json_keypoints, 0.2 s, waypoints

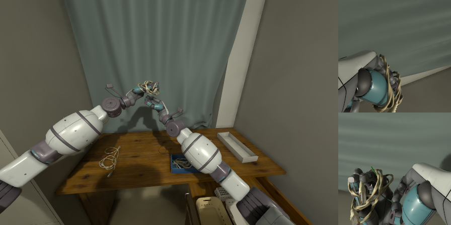R 820 142 590, 0 86 52, 100 0 0, 0, tips 24 50 134, 29 64 136, 8 56 79. L 818 76 662, -1 -95 30, -100 1 0, 0, tips 23 -49 155, 30 -67 156, 7 -55 152. Base. Head 0 23. Camera 179 1 769, 92 0 -39, 0 -100 0
{"right": {"points": [820.1, 39.2, 527.9, 809.9, 141.8, 590.0, 829.9, 141.8, 590.0], "thumb": [23.7, 50.3, 133.8], "index": [28.8, 64.2, 135.7], "middle": [8.5, 56.1, 78.7]}, "left": {"points": [818.8, 190.2, 626.2, 808.1, 75.7, 662.0, 828.1, 75.6, 662.0], "thumb": [22.6, -49.1, 155.0], "index": [30.4, -67.4, 156.0], "middle": [6.5, -55.3, 151.6]}, "base": [0.0, 0.0, 0.000], "head": [-0.001, 0.399]}

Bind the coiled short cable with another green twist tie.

{"right": {"points": [819.1, 23.7, 545.9, 808.9, 135.2, 590.2, 828.9, 135.2, 590.2], "thumb": [25.0, 58.2, 130.0], "index": [29.8, 56.0, 130.8], "middle": [8.5, 56.2, 78.7]}, "left": {"points": [818.4, 189.7, 627.0, 807.8, 75.2, 662.8, 827.8, 75.1, 662.8], "thumb": [25.2, -84.6, 140.2], "index": [28.6, -43.0, 145.2], "middle": [7.0, -51.1, 148.8]}, "base": [-0.1, 0.1, 0.000]}
